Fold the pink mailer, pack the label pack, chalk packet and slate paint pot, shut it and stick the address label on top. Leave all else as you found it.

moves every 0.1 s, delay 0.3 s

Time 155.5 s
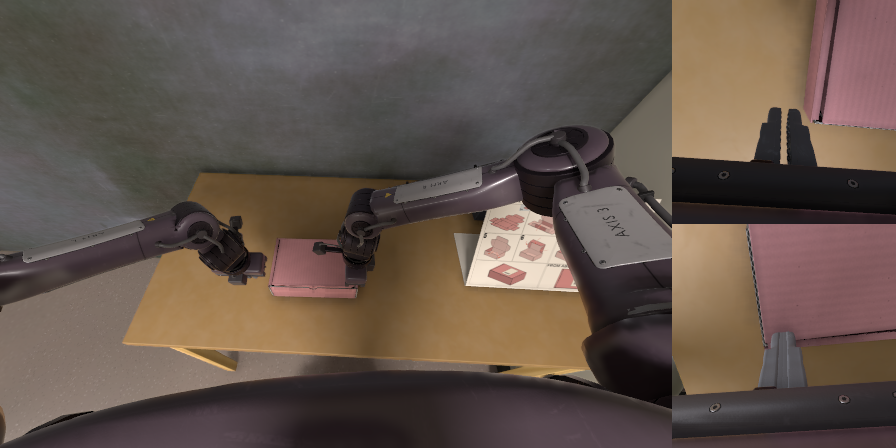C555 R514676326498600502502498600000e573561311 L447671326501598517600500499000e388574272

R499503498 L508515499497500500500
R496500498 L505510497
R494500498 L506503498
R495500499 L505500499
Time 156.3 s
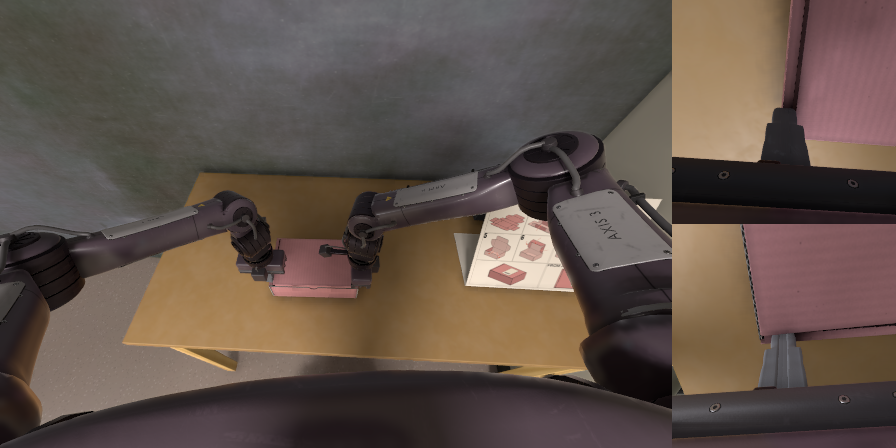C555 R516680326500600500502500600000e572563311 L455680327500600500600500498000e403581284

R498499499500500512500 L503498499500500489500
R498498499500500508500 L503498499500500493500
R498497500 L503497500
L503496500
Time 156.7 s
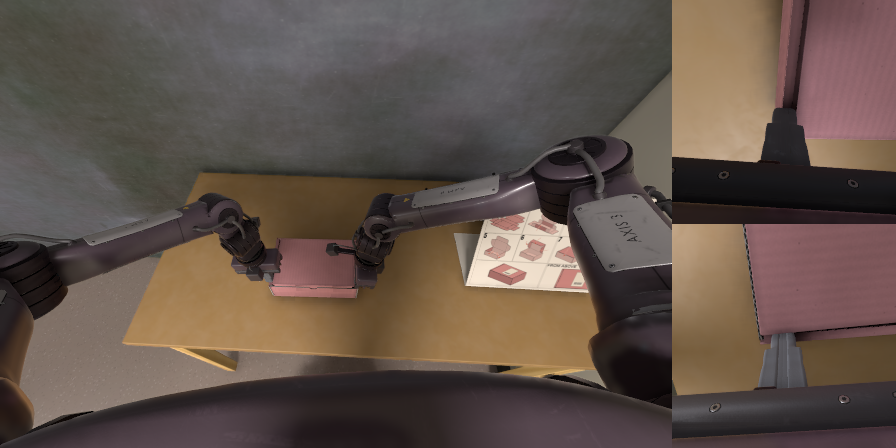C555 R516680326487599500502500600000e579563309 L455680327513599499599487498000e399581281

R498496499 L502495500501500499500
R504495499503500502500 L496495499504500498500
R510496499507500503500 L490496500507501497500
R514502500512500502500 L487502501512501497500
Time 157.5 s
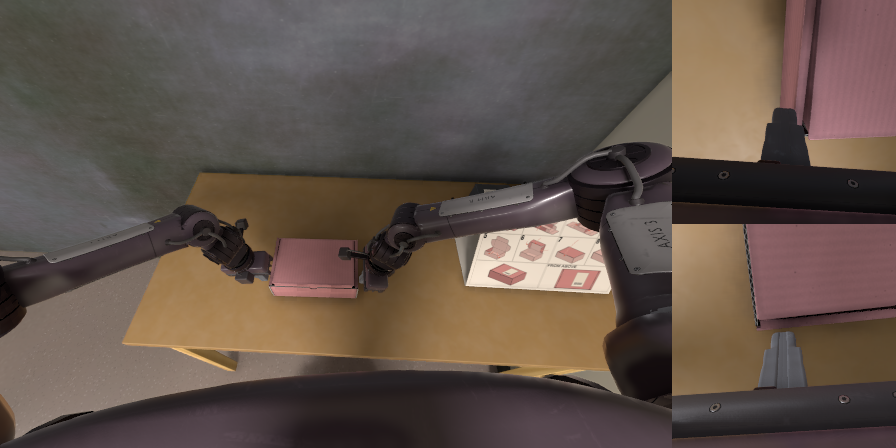C556 R520680326480597513502487599000e589563305 L451680328520597512598480495000e391579273

R499509503518500500500e504520491 L501509503518500499500
R500509503519500499500e498518494 L501509503519500500500
R500508503519500499500e488515501 L502508503519500500500
R500508503518500500500 L501508502519500499500
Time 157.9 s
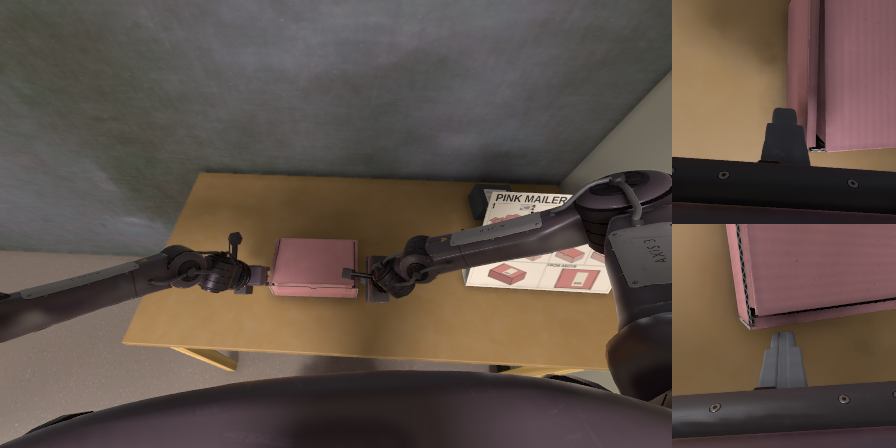C555 R521684328480590539502460592000e594570301 L450684330522590538598481489000e385580263

R499507503517500500500 L502508502518500499500
R494504502513500500500 L506505501513500500500
R490502501508500501500 L510501501507499500500
R494501500 L507500500503499500500
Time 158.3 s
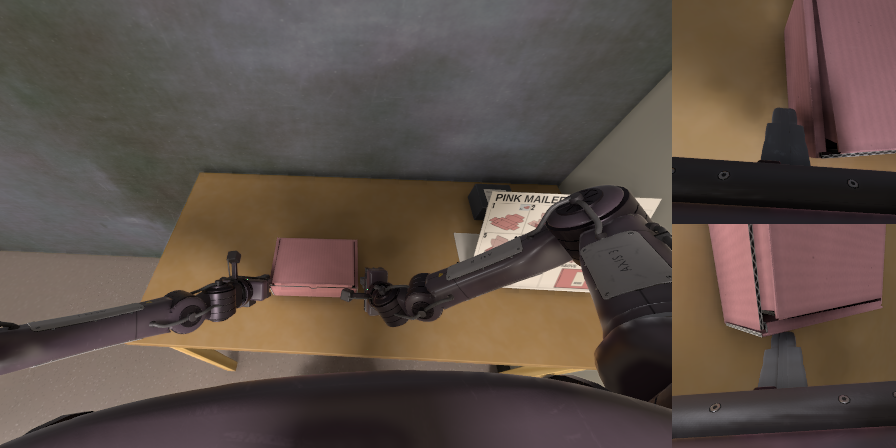C555 R521688330481576562501437577000e590577301 L451688331522576562597484484000e385585258

hold
hold
R498493501495500501500 L504494501495501499500
R497487503490500501500 L505488503490501499500
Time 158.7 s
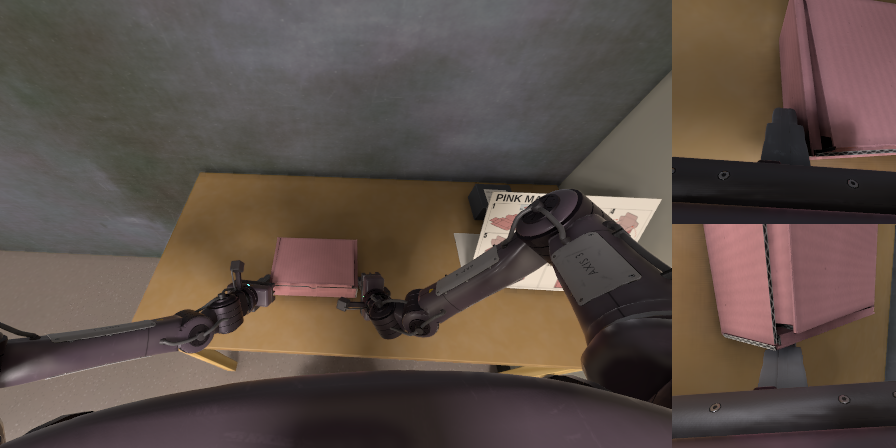C555 R519690331481569570502429571000e582581302 L453689332521569569598486484000e387589257

R497483506485499501500 L505483507486501499500
R497481508482499502500 L506481508483501499500
R498479510482499502500 L506480509482501500500
R498481511481499502500 L505481510481501500500
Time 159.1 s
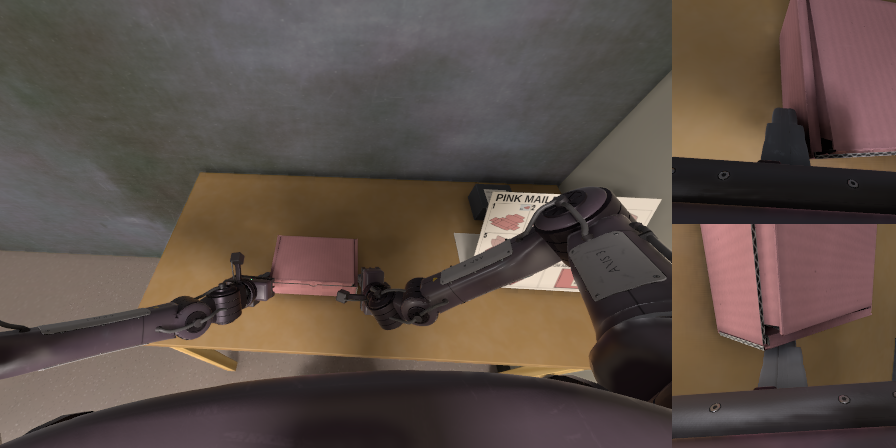C555 R519687332482576563502436577000e587578301 L453686333521576562598485485000e386587258

R497482512481500502500 L504481512481500499500
R497482513481500501500 L504482513481500499500e518492533
R498483513481500501500 L504484513481500499500
R498484514481500502500 L505484514481500500500
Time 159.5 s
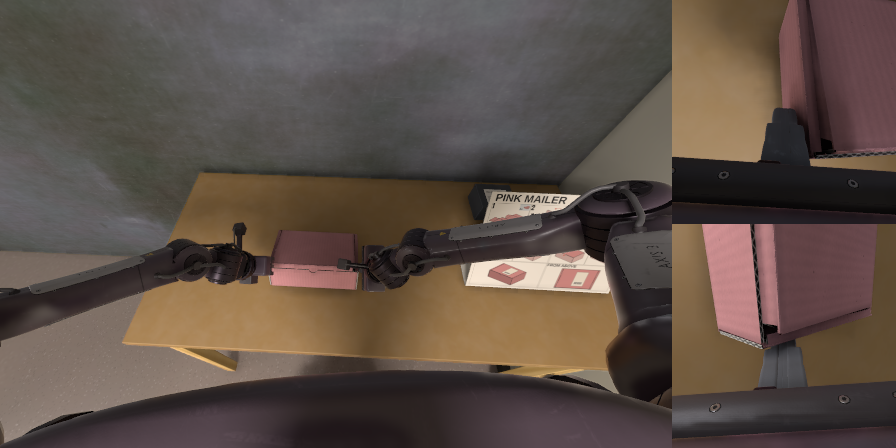C555 R519679337481589540502459591000e595572299 L453679338521590539598482490000e386582265

R498486515481500502500 L504485515481500500500
R499486515481500501500 L504486516481500499500
R499488514482500501500 L505488515482500499500
R498489514483500502500 L504489513484500500500
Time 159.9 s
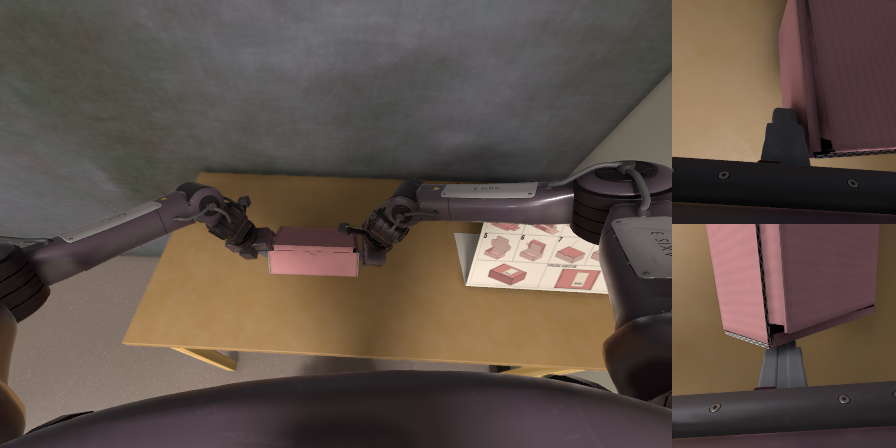C556 R519674343480597514502486599000e591567303 L453673344520597513598481495000e395579278

R498491510487500502500 L504491509487500500500e553487529
R498493506491501501500 L504492506492500499500e544489521
R497495501 L504493502497500499500
hold
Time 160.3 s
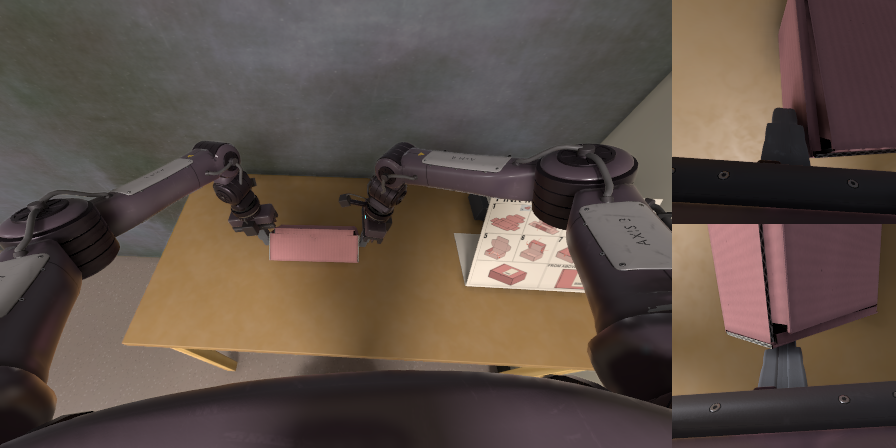C556 R519670349480598491502509600000e580565308 L453670350520598490598480500000e414575293

R497498494502500501500 L502498493502500500500
R497499491506500501500 L502500490506500499500
R497501487511500501500 L503502486511500499500
R497503483514500501500 L503504482514500499500
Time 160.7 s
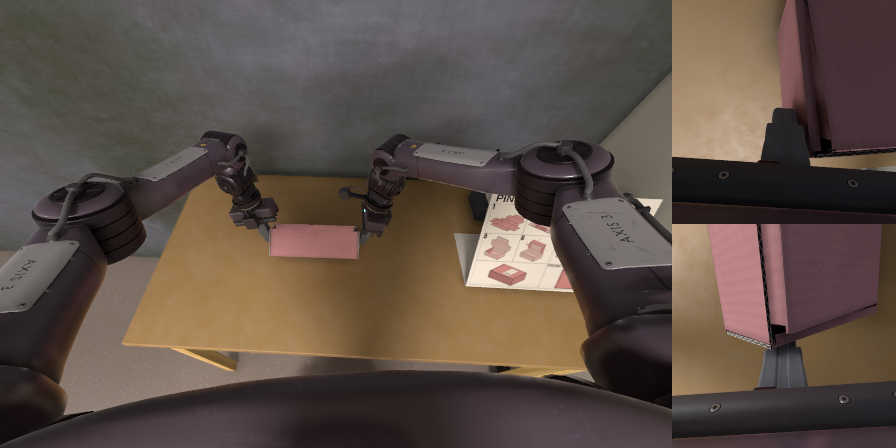C556 R519669351480597484502516599000e574565309 L453669353519597483598480501000e423573298

R497506480516500501500 L503505481516500498500
R497508480518500501500 L503506481518500498500e463512465
R497509482518500501500 L503508482519500498500e469511466
R496510483518500501500 L503510483518500498500
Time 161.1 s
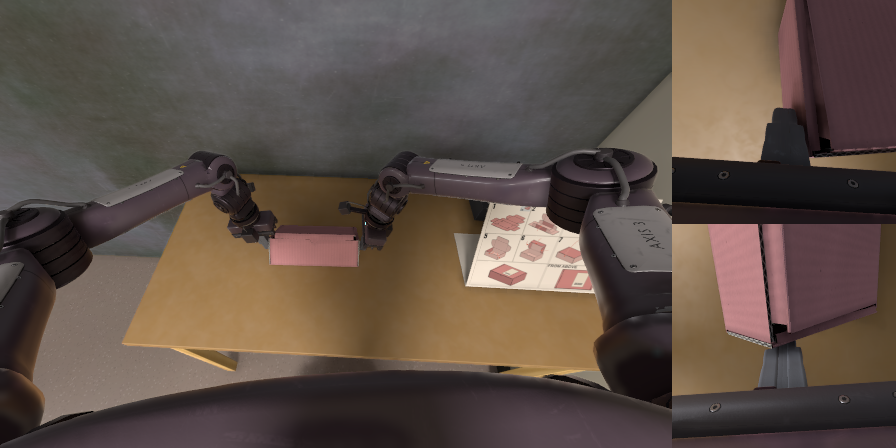C556 R519671346480598502502499600000e584566306 L453672347519598500598481497000e407575289

R496511484518500501500 L503511484518500498500
R496512484518500501500 L504512485518500498500
R497513485519500501500 L504513485518500498500
R497513486518500501500 L504514486518501498500
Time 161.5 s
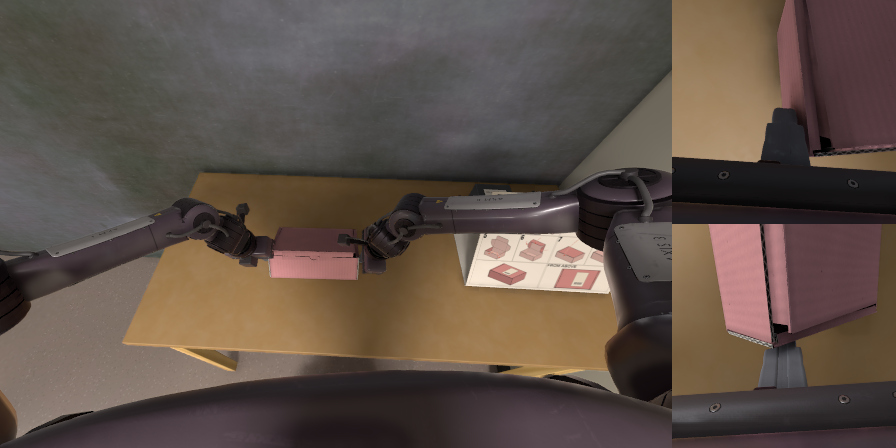C555 R519676340481595525501475597000e593569302 L453676341520595524598481492000e392579274

R497514488517500501500 L504514488518501498500
R496514490516500501500 L504513490516500499500
R497511493513500501500 L504511492513500499500
R497509495511499501500 L504509494511501499500
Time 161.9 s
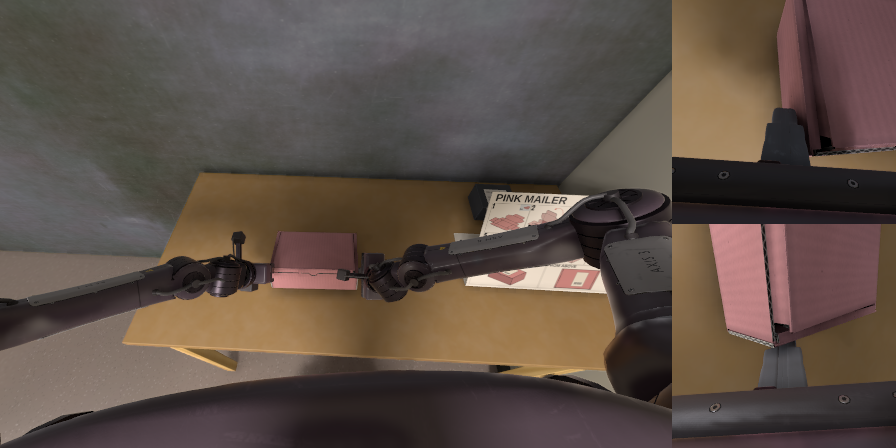C555 R519683334482583553501447585000e595575298 L453683335521583552598483487000e385582263

R497507496508499502500 L504507495508501499500
R498505497505500502500 L504505496505501499500
R498502497503500501500
R499499498 L503501497
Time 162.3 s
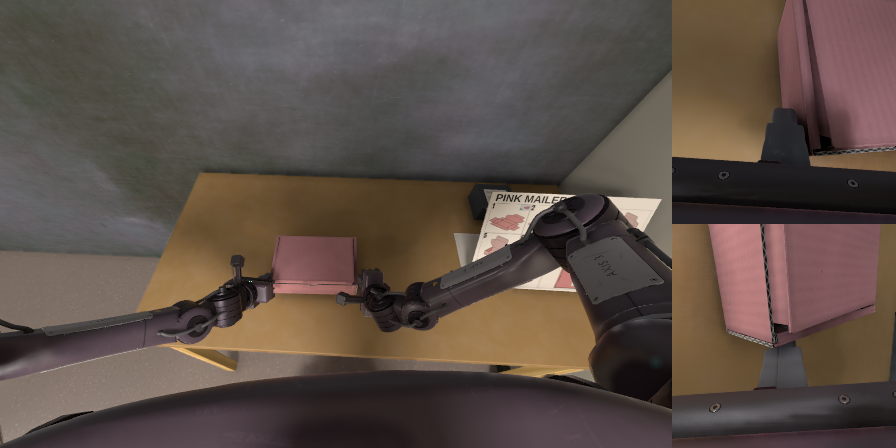C555 R519689331482572567501432573000e588580300 L453688333521572566598486484000e387587258

R505498500 L497500498500501499500
R512496499498499501500 L489497497499500499500
R510489497493500500500 L483482494495499501500
R504480496487501500500 L482467490491498503500
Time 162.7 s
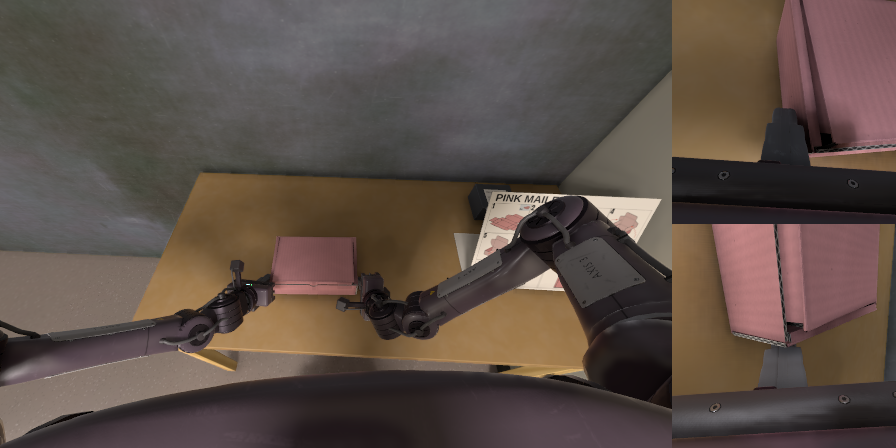C555 R519689331482569570502429570000e584582301 L452689332522569569598486483000e387589257

R500475496485501500500 L481462489489497504500
R499476496484501499500 L482464489489497504500
R496478497484501499500 L489477493
R491480497484501499500 L496492498498500501500
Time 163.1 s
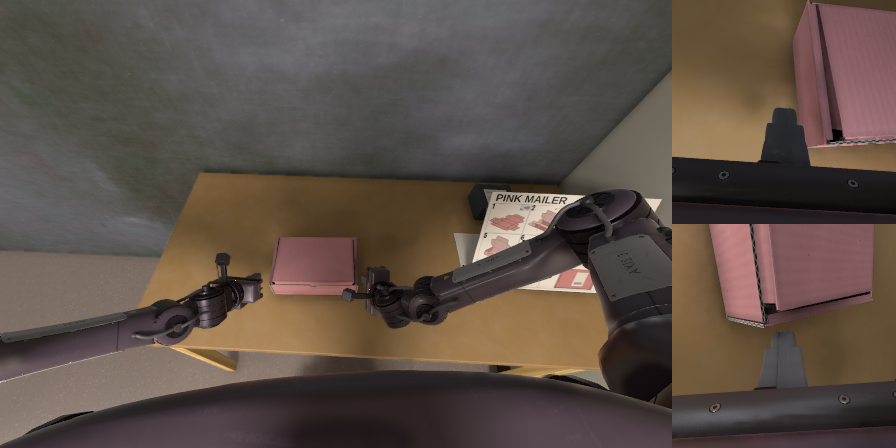C555 R522685330482576562502437578000e593577299 L446682330519574564598486486000e381581254

R478487498486501499500
R465494500488501499500
R459498500489501499500 L500500499
R458498499489501500500
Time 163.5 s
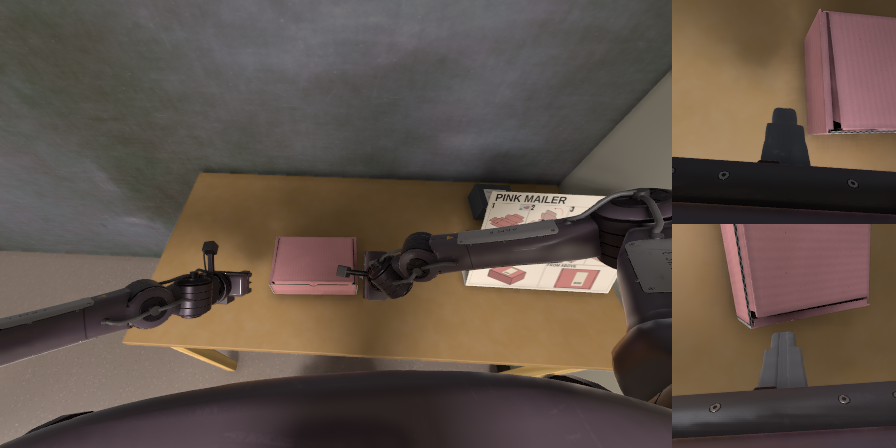C555 R518674329483590541503459591000e599573297 L441672327515581557599489490000e376573250

R459498499489501500500
R463498499490501500500
R478498499494501500500
hold
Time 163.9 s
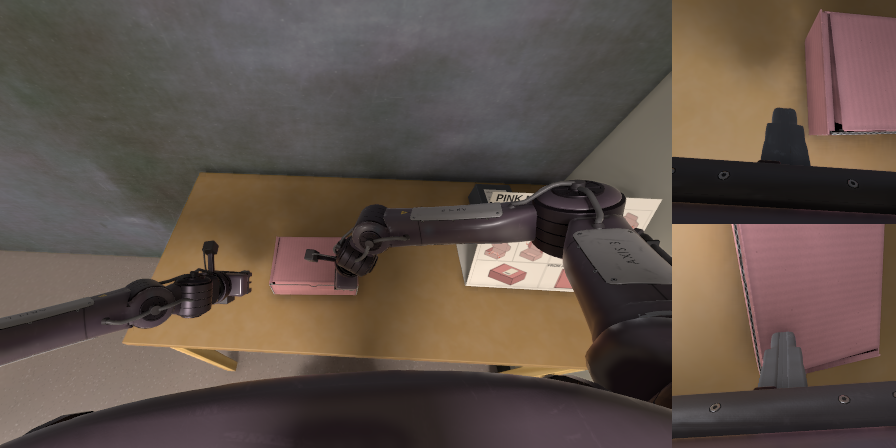C555 R503673329484595527504474596000e583576304 L441672327515581557599489490000e377573250

R501499499
R502499499
hold
hold
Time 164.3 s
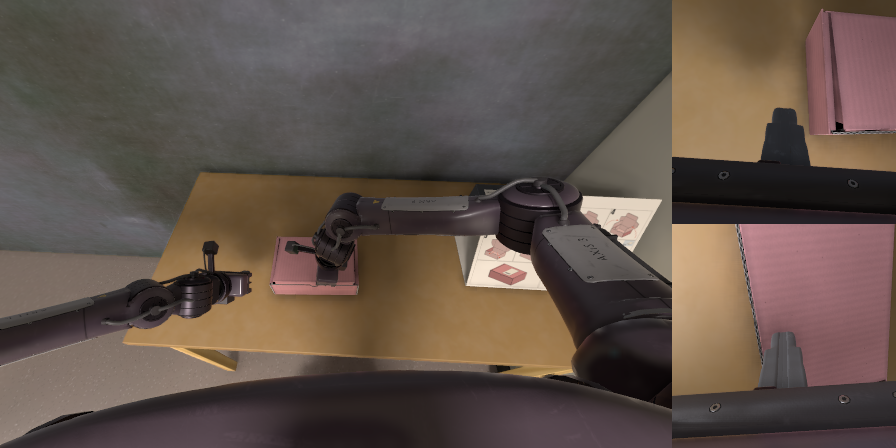C555 R493673329485597517505483598000e573578306 L441672327515581557599489490000e377573250

R499507502500499500500
R498514503500497500500
R499514502
R500511500
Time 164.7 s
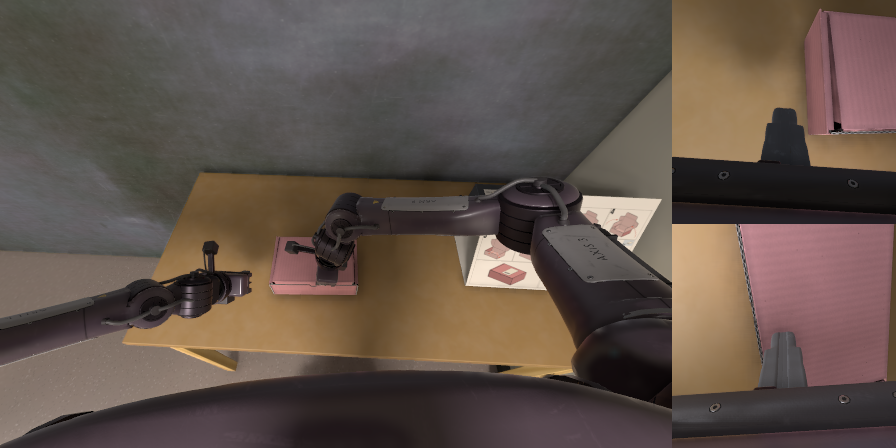C555 R492673329485597518505483598000e572578307 L441672327515581557599489490000e377573250

R502510500
R502509500
hold
R501501499
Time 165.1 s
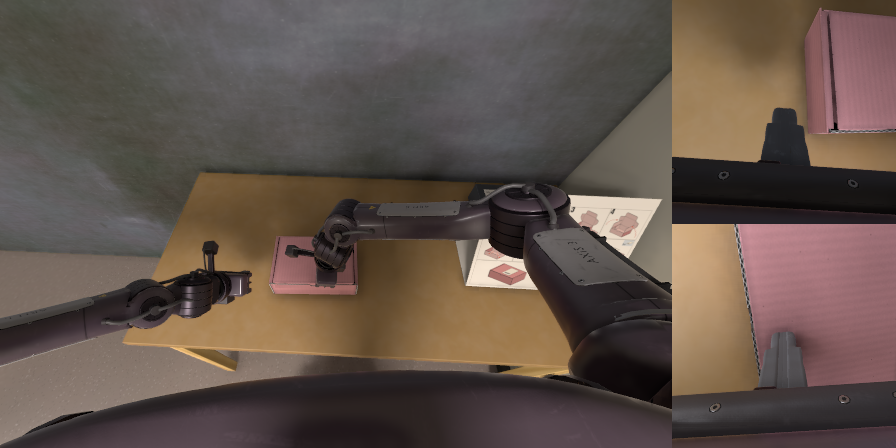C555 R491679330484597517502483599000e570580306 L441672327515581557599489490000e377573250

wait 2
R505484492 L508498501498497493510
R510470482 L516496503497495486509
R517477471 L518495502497494484500
R522491461 L518495502498494484513
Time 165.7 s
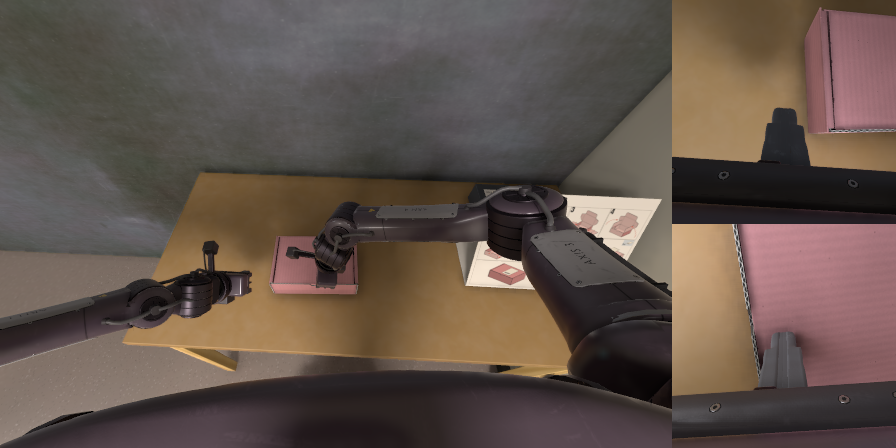C555 R491681330484597517502483599000e570581306 L441672327515581557599489490000e377573250

R524498455 L518496502498494484500
R524500455 L517496503497494483507
R524500457 L516495504497494483500
R522500460 L517495503497494484504
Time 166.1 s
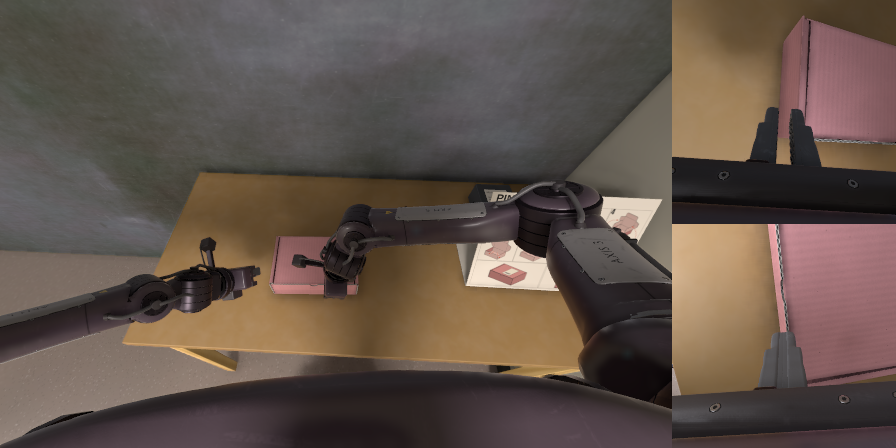C555 R498672318484597517502483599000e580578304 L448671329529578555594466499010e377574250

R513500475 L517495503498494484500e504505505
R505500491 L517495504498493484504
L516495504497494484500
L516495504497494484504
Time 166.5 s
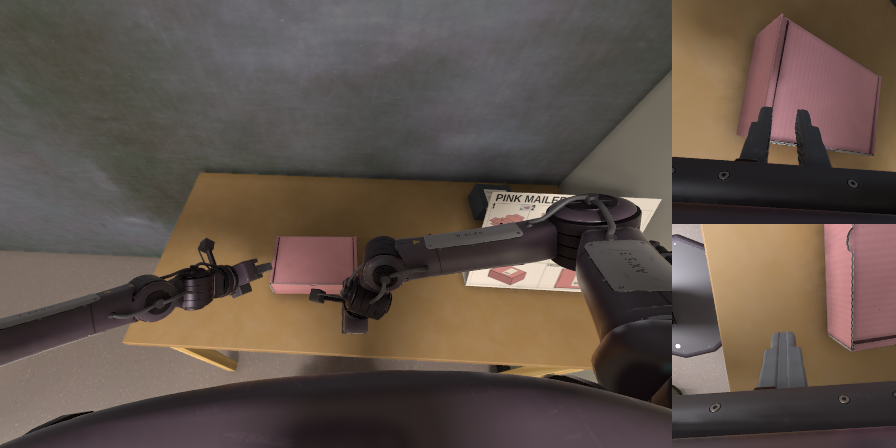C555 R508672300484597517502483599000e590579300 L455669331543572555582444510021e378576251

L516495504498494484500
L517494503498494484504
L516494503497494484500
L517494504498494484505
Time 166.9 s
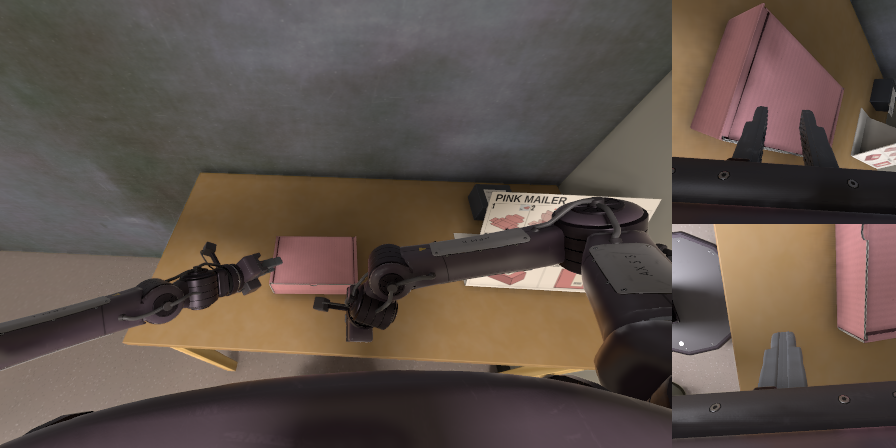C555 R509673298484597517503483599000e591580299 L462667333554562557564426520029e380579251

L516494504498494484500
L516494503497494484504
L515494504497493484500
L515494504498494484504
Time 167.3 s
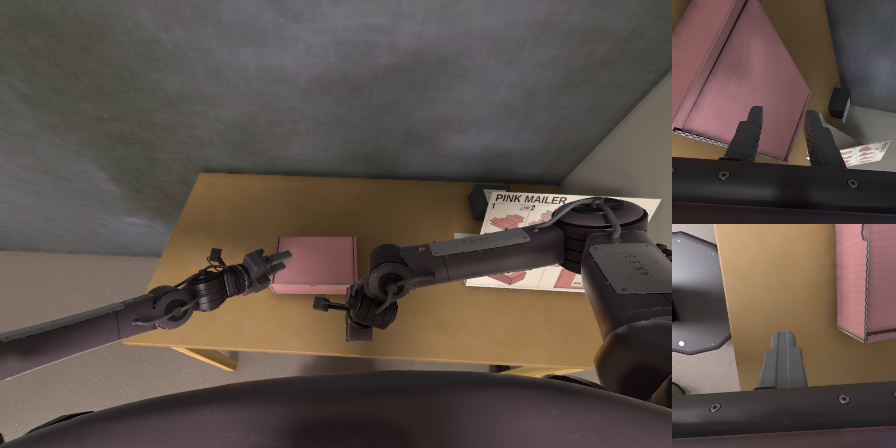C555 R509673298484597517502483599000e591580299 L468665335562551560544415527038e382584252

L515495504498494484500
L515494504497494483504
L515494503497494484500
L513494503498494485500
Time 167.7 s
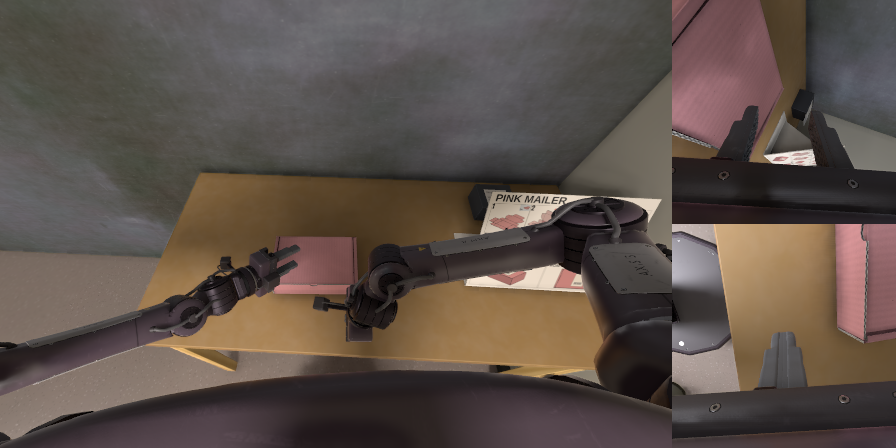C555 R509673298484597517502483599000e591580299 L476663337567536565516407534046e386590251

L509496502499496491500
hold
hold
L500500498500500500500
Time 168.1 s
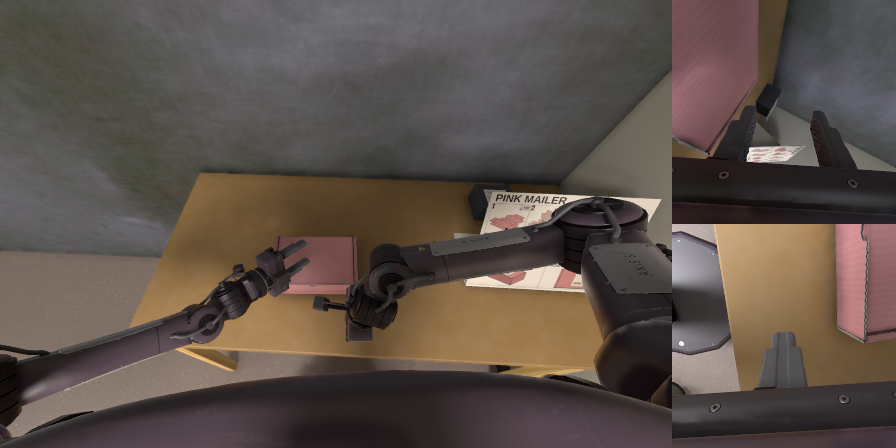C555 R509673298484597517502483599000e591580299 L482660339568521570489408539050e391597250

hold
B504495495
B512487486
B521478476
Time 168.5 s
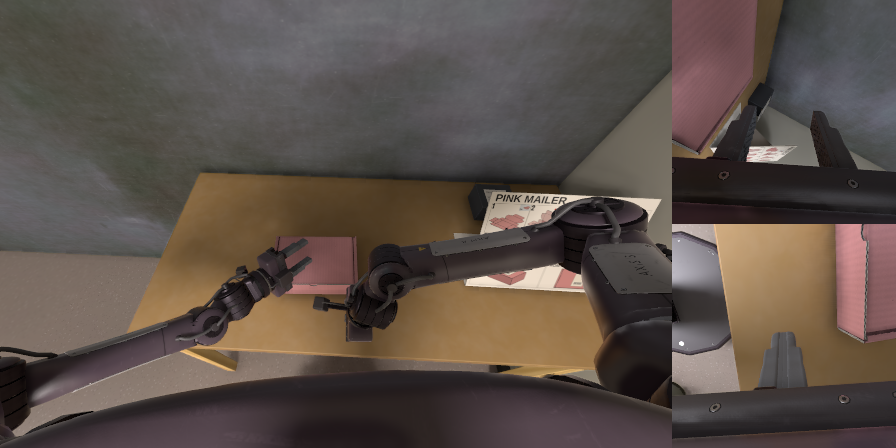C555 R509673298484597517502483599000e591580299 L483660339568520571487409539050e392598250

B529470467
B535463459
B539458454
B541455451
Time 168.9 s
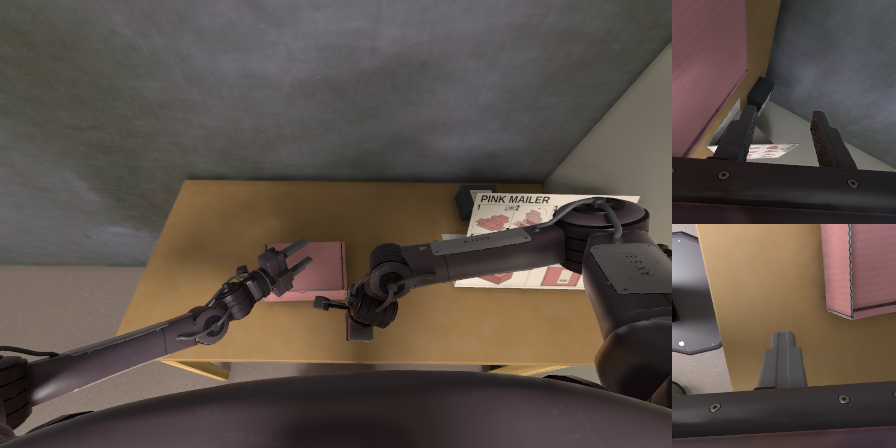C555 R510672299485597517502483598000e590580300 L484660341568520571486409538050e392599249

B542454450
B541454451
B538457453
B534462458
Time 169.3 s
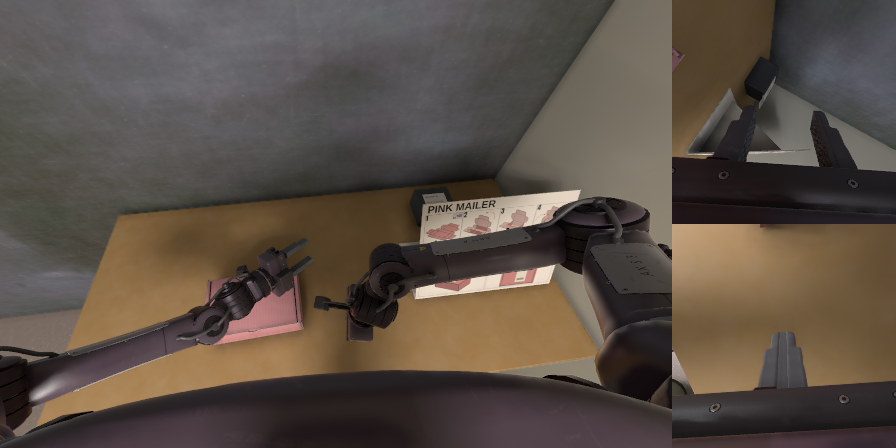C556 R509673298484597517503483599000e587579297 L483660339568520571487409539050e389598244

B529468465
B523476473
B515484482
B507493492
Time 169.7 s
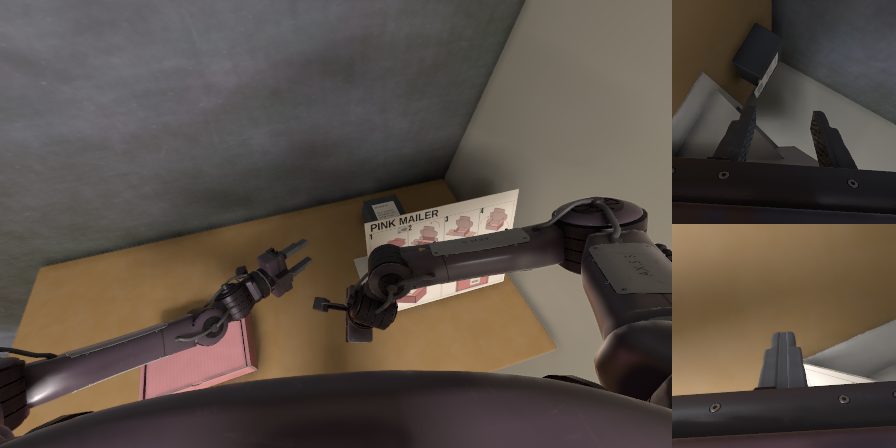C556 R508673297484597517502483599000e587580297 L482660339568520571487409539050e388598245

hold
hold
hold
hold
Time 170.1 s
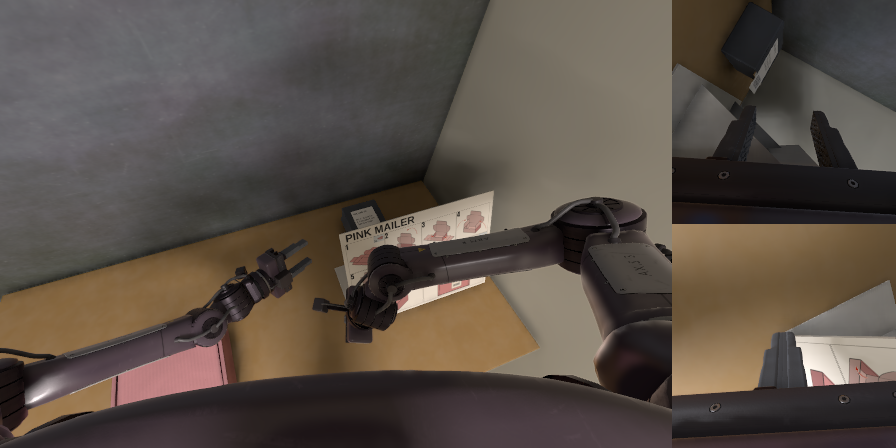C556 R508673297484597517502483599000e589580297 L482660338568520571487409539050e390598248

hold
hold
L501499499
hold
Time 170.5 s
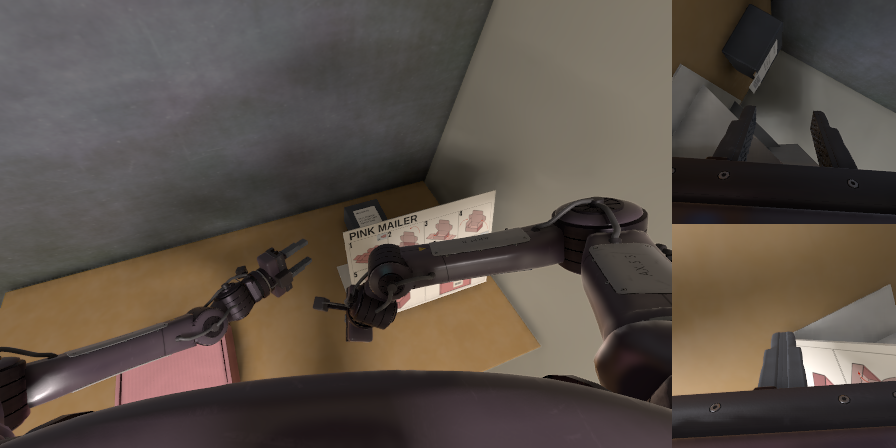C555 R509673298485597517502483599000e591580299 L483660340568520571487409539050e392598250

hold
L517507506
L534514514
L542516517
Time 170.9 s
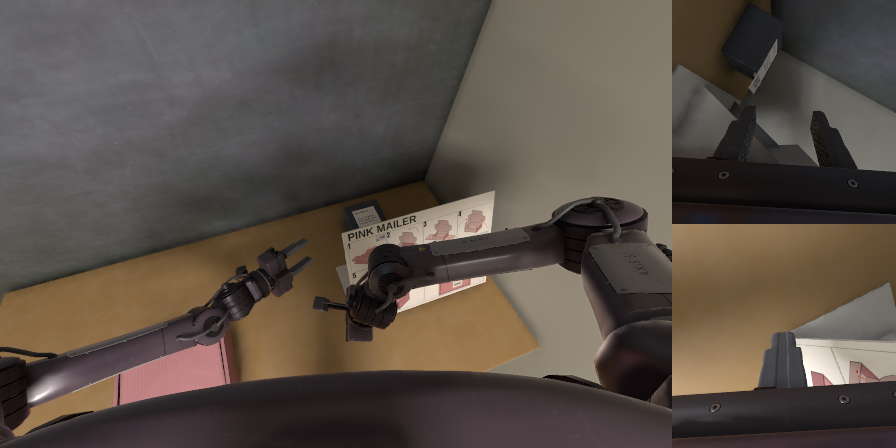C555 R509673298484597517502483599000e591580299 L482660339568520571487409539050e392598250

L541516517
L539516516
L538516515
L538516515
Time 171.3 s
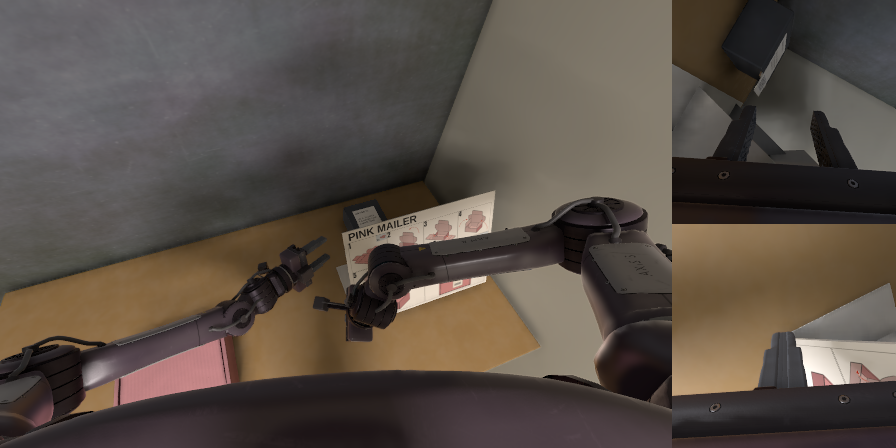C555 R509673298484597517502483599000e591580299 L497666346568520570487409539050e402606255

L536514514
L522508508
hold
hold
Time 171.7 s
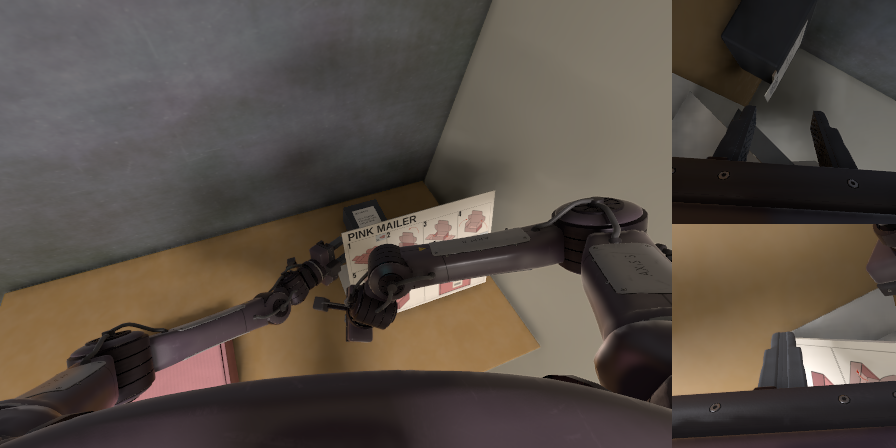C555 R509673298484597517502483599000e590580299 L514674353568520571487409538050e420613262

L498499498
L500500500
L507501506
L513502512501500500497
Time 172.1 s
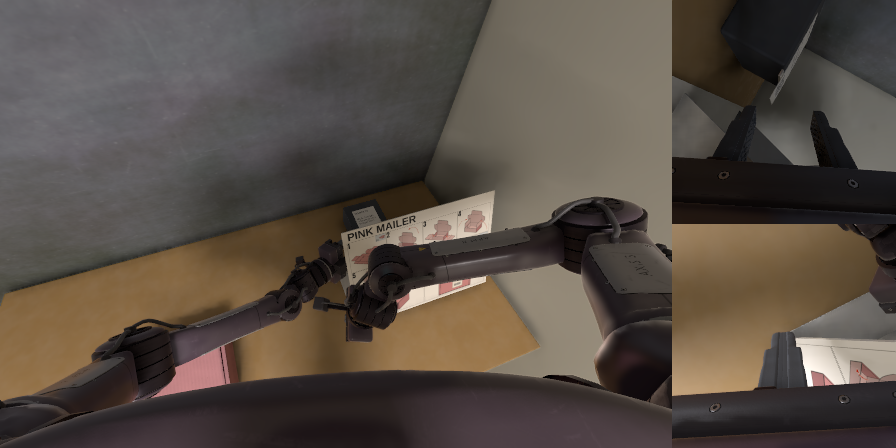C555 R509673298484597517502483599000e590580299 L517675355568520571487409539050e426614263

L515503515
L515503515
L515502514499500500497
L513502513
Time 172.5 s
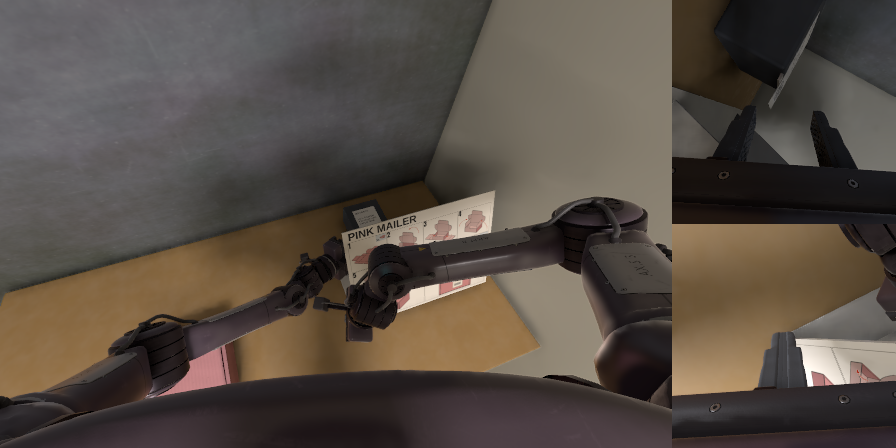C555 R509673298484597517502483599000e590580299 L521676358568519571487408538050e431614265

L507501508500499500500
L502499502
hold
hold
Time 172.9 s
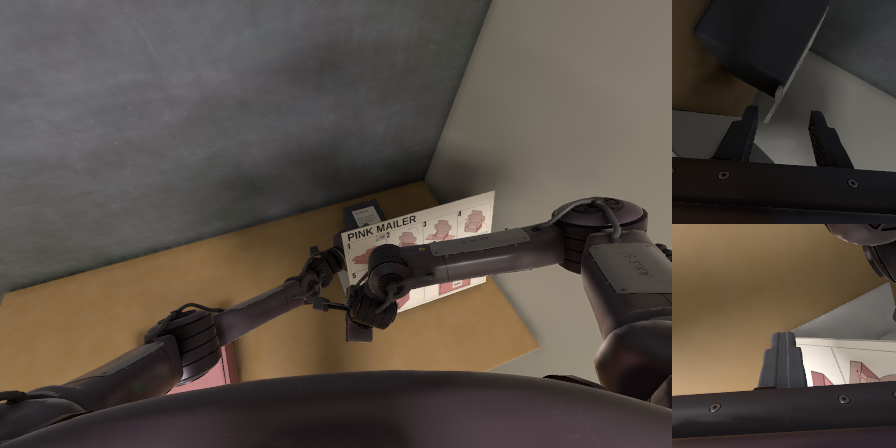C555 R509673298484597517503483599000e590580299 L527678365568520571486409539047e443613270

L499499498
hold
L498499498
hold
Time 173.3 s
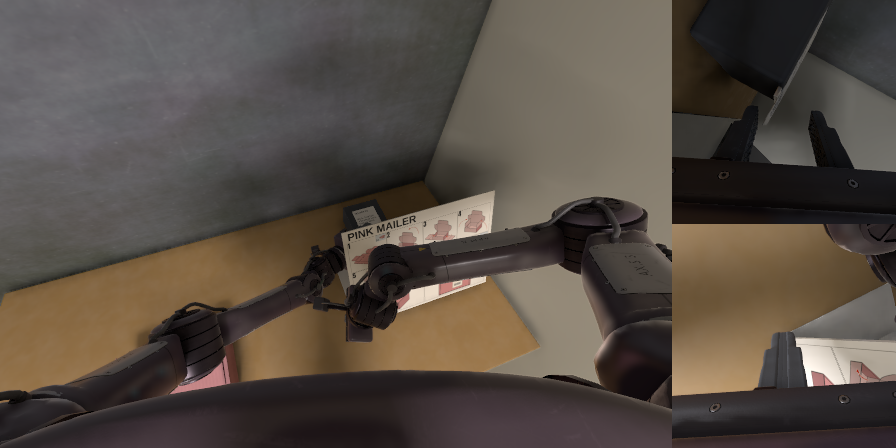C555 R509673298484597517502483599000e590580299 L527678365568520571486409538047e444613270

L499499498
hold
hold
L499498499500500500492
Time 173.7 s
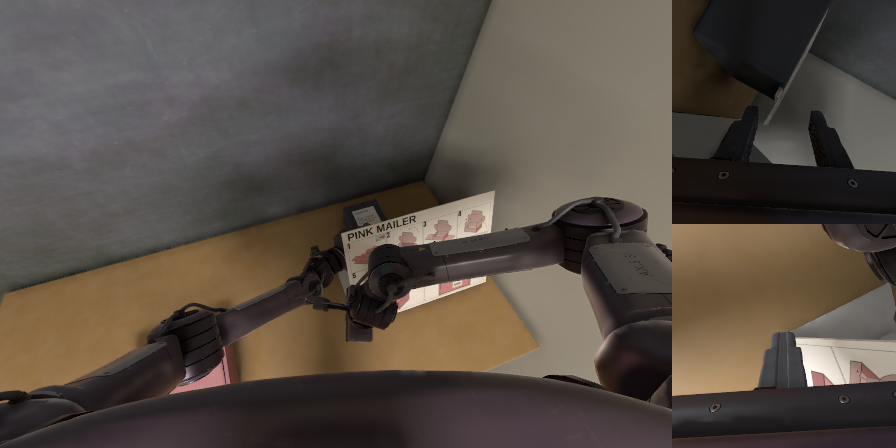C555 R509673298484597517502483599000e590580299 L527678365567520571486409538047e444613270

hold
hold
hold
L499499498500500500492
hold
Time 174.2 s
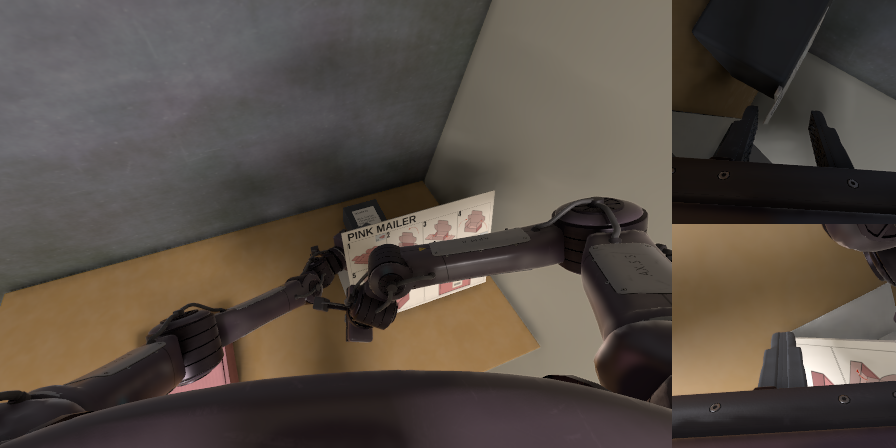C555 R509673298484597517503483599000e590580299 L527678365568520571486409539040e443613270

L500499499500500500493
hold
hold
L499499498501500500492
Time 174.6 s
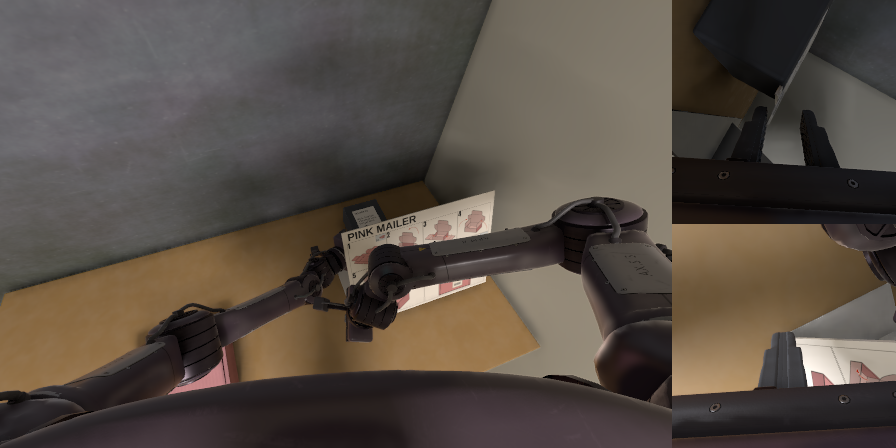C555 R509673298484597517502483599000e590580299 L527678365567520571486409539024e443613270

hold
L499499498500500500494
hold
L499499499500500500497
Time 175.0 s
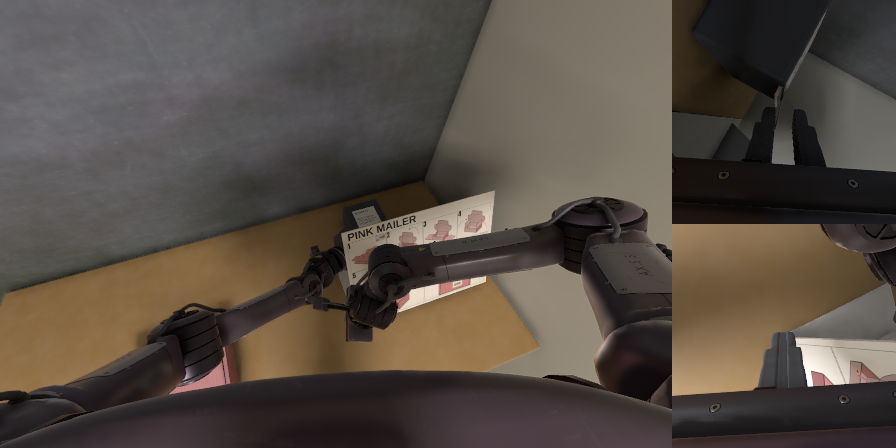C555 R509673298484597517502483599000e590580299 L527678365567520571486408538016e444613270

hold
L500498499500500500497
hold
hold
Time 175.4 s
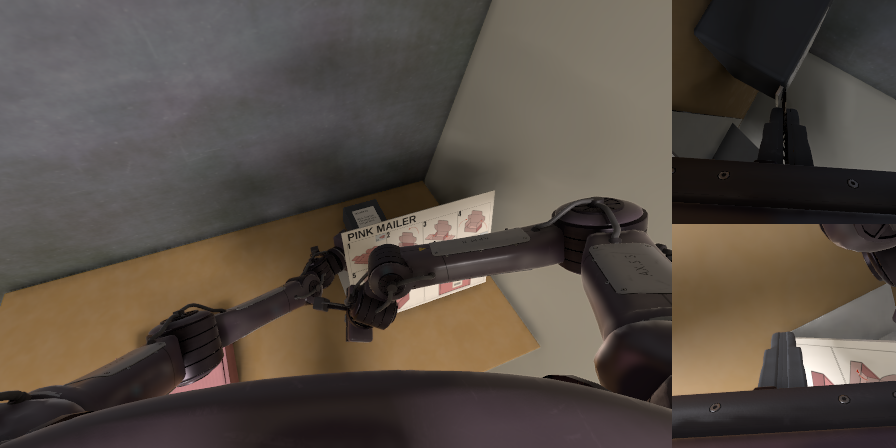C555 R509673298484597517502483599000e590580299 L527678365567520571487409538002e444613269

hold
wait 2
L500499500
hold
hold
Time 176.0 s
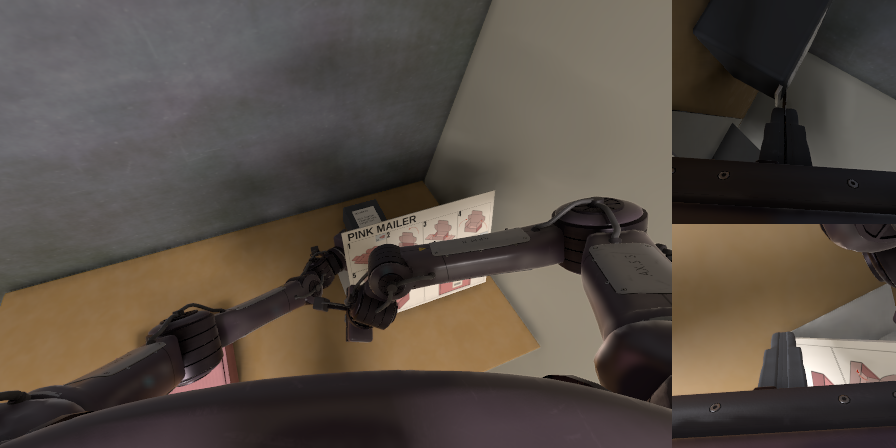C555 R509673298484597517502483599000e590580299 L527678365567520571487409538000e443613270

L498479505
L496460510
L491455515e469487514
L485461512
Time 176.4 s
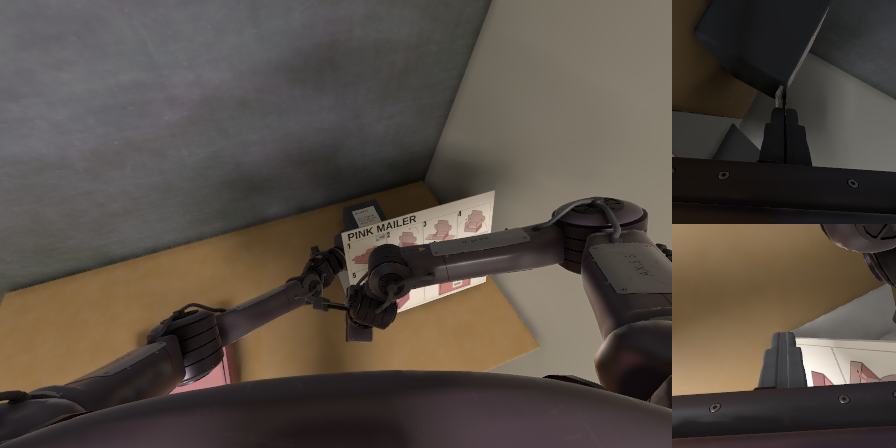C555 R509673298484597517502483599000e590580299 L527678365567520571487409538000e444613270

L473472502
L462483491
L456489485
L457491484
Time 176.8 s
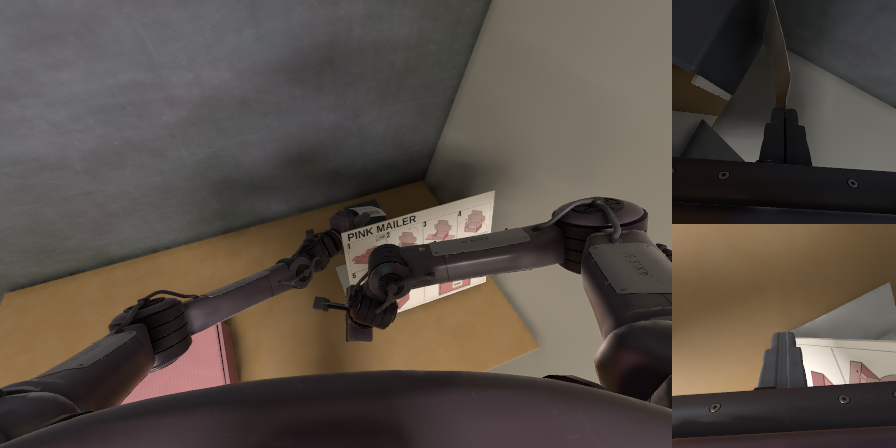C555 R509673298484597517502483599000e590580299 L523661370567520571487409538000e429609273

L457492484
L458493483
L462495478
L467497471
